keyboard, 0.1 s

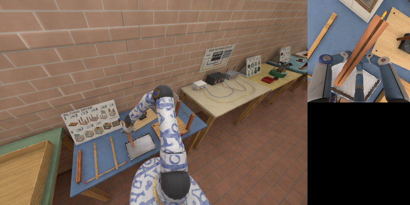R -223 778 499, -26 93 26, 83 8 55, 16, tips 0 -28 146, 8 7 140, -7 7 141. Base. Camera 1618, 0 67 74, 100 0 0

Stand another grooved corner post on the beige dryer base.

> d17 r10 w6 i4 j2 x15
